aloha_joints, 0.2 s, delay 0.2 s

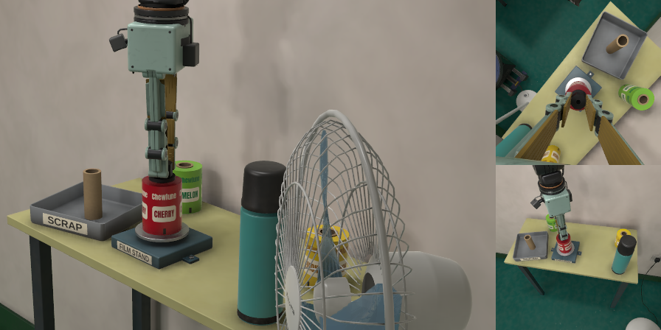R joints -33 60 84 0 35 92, 780 492 167, 0 0 -100, 85 52 0, 33. Torso joints 225. Camera -95 -478 590, 71 63 -31, 67 -74 3
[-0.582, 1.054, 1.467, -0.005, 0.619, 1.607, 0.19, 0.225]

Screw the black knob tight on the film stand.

[-0.582, 1.054, 1.466, -0.005, 0.621, 2.019, 0.16, 0.225]
